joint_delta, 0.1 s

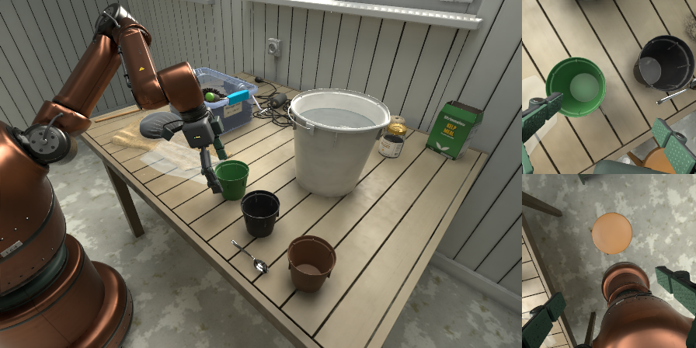R joints 159 41 -97 66 -40 106 -120, 508 48 387, 0 0 -100, 0 -100 0, 138. L joints 58 137 -37 130 112 -70 71, 495 540 127, 18 19 -97, 71 -71 -1, 138. Torso joints 122. Camera 995 171 602, -54 58 -61, 72 69 1

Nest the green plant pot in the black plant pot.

L502523409503471569458500
